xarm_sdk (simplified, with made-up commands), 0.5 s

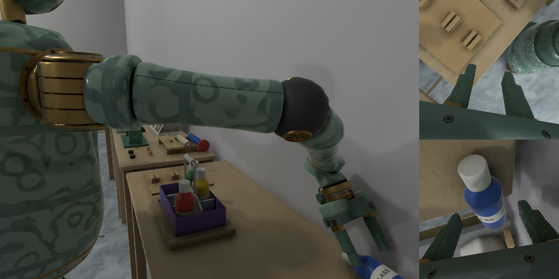R 457 -593 66, -20 -59 -78, 89 -45 11, 76. L 438 234 245, -1 -41 -91, -100 0 1, 36. Base. Camera -126 -624 438, 75 61 -26, 63 -78 1
right.set_servo_cartesian([457.1, -592.5, 65.8, 172.0, 37.9, 58.4])
right.set_gripper_position(584)
left.set_servo_cartesian([438.0, 234.4, 245.0, 179.6, -24.1, -89.8])
left.set_gripper_position(279)
base.move(0.0, 0.0, 0.0)

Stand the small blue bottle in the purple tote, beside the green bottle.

right.set_servo_cartesian([453.6, -602.3, 25.9, 171.9, 37.8, 58.4])
left.set_servo_cartesian([437.9, 234.6, 245.1, 179.6, -24.1, -89.8])
